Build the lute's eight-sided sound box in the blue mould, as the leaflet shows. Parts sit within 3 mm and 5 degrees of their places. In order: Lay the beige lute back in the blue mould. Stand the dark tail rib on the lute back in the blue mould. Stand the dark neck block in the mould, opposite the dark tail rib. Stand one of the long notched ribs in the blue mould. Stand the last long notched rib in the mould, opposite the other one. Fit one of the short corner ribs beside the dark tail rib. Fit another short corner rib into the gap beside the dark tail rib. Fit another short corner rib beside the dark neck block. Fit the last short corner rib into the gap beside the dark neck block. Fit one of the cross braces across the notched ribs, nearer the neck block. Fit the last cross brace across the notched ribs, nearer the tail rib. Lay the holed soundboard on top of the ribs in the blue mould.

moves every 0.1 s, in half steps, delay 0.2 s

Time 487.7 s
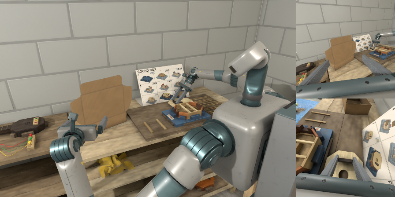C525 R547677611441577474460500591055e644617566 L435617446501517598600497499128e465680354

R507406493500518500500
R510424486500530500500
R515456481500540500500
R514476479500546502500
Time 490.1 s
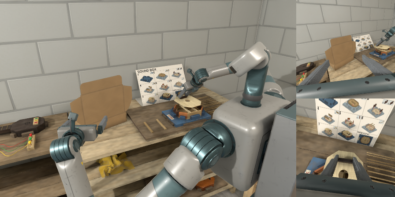C525 R560658593472577558590500545055e664591560 L435617446501517598600497499128e465680354

R516498477500548500500e429484510
R516498479500548500500e428488508
R516498479500548500500e428490506
R516498479500548500500e432492505
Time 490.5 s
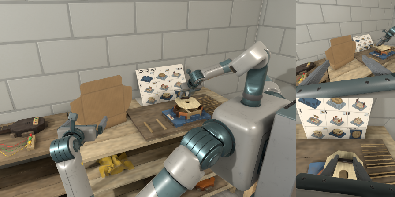C525 R563658589489576564599500517055e653588562 L435617446501517598600497499128e465680354

R518498476500548500500e431494503
R518498476500548500500e435498502
R518498476500548500500e437498500
R518498476500548500500e438486496
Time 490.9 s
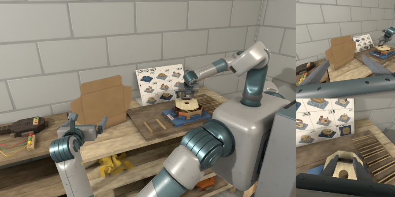C525 R565657586508576564599500487055e641586563 L435617446501517598600497499128e465680354

R516496479500548500500e437472490
R516496477500548500500e438462485
R516498477498548500500e442464485
R518498476498548500500e449476487
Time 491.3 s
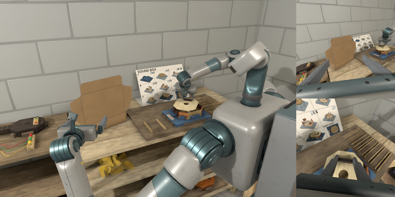C525 R568657582526576559591500459055e631584562 L435617446501517598600497499128e465680354

R518498478500548500500e452472485
R518498478500548500500e454474484
R516496479500548500500
R516498477500546500500e466490490
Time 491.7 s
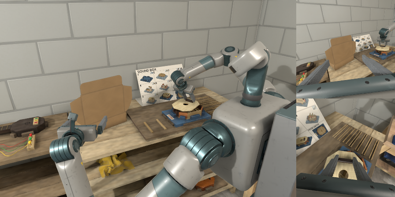C525 R571658578543576548575500434055e622578560 L435617446501517598600497499128e465680354

R516498479500544500500e469486490
R515498481500538500500e473486489
R511496484500534502500
R510498486500528502500
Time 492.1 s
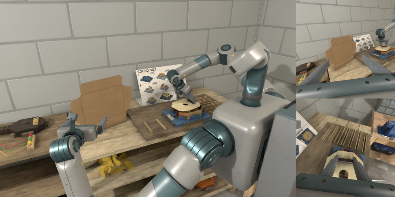C525 R573657574555576535554500416055e616575558 L435617446501517598600497499128e465680354

R509498492500518500500
R505500495
hold
hold
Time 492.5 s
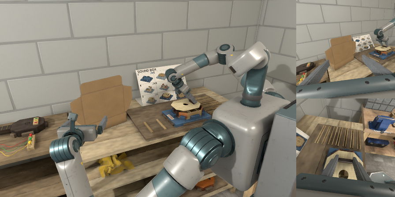C525 R574657572559576526540500408055e614574557 L435617446501517598600497499128e465680354

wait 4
R504500501
hold
hold
hold
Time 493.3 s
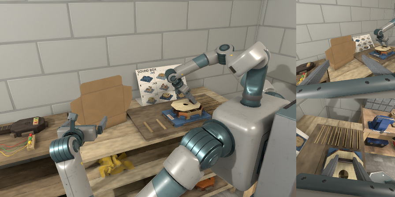C525 R574657572559576526540500408055e613574557 L435617446501517598600497499128e465680354

hold
R513504504500500502500
R524510508
R531518512
R529522511
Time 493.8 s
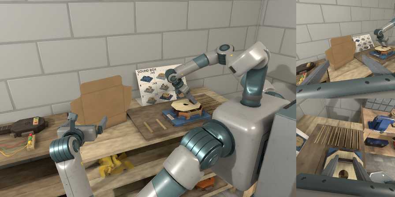C525 R575658572559576526540500408055e614574557 L435617446501517598600497499128e465680354

R520522506
R509518502
R504512501
hold
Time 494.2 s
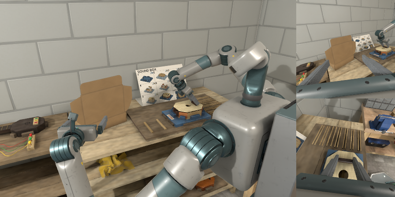C525 R579661574559577526540500408055e618576559 L435617446501517598600497499128e465680354

hold
hold
R502500500500500500521
hold
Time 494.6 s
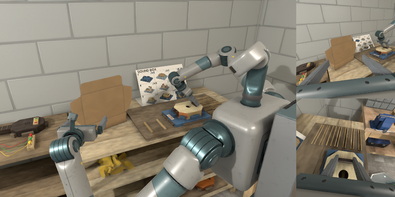C525 R579663574559577526540500408055e618577559 L435617446501517598600497499128e465680354

hold
hold
R504496497
R504482499
R502464498
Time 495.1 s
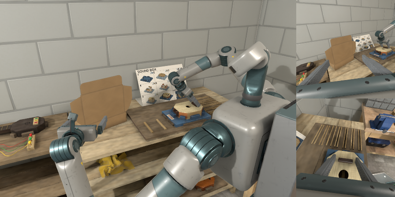C525 R579663574559577526540500408076e618577559 L435617446501517598600497499128e465680354

R498440492500496500500
R492424479502492498500e494452481
R480420457502480498500e474424462
R465424435503472495500e458418453
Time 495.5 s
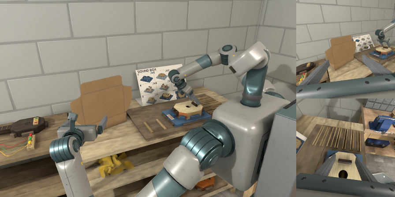C525 R579658574559577526540500409076e619575558 L435617446501517598600497499128e465680354

R456434419505464493500e442414442
R453444413505460493500e437420437
R455452415505462493500e440430440
R461458422503464493500e449448449
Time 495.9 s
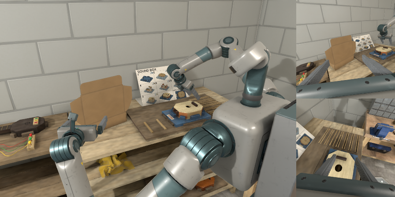C525 R573645564556575536554501416076e613561551 L435617446501517598600497499128e465680354

R470468437501472496500e460466461
R477476454502480498500e469468463
R487486474e481476473
R496492489500496500500
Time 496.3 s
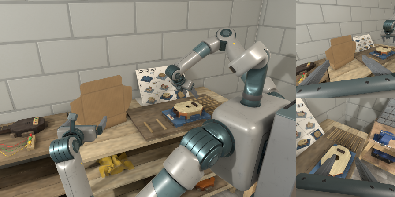C525 R566637550549571550571500430076e604550541 L435617446501517598600497499128e465680354

hold
hold
hold
hold
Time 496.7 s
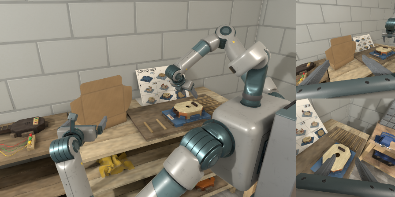C525 R564635547547571553575500433076e602546537 L435617446501517598600497499128e465680354

hold
hold
hold
hold
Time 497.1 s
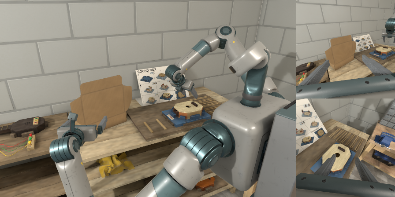C525 R564635547547571553575500433076e602546537 L435617446501517598600497499128e465680354

hold
hold
hold
hold
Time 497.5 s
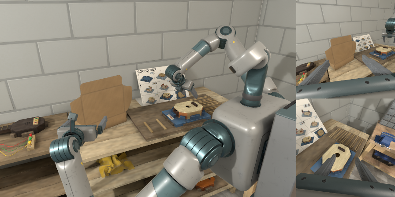C525 R564635547547571553575500433076e602547537 L435617446501517598600497499128e465680354

done
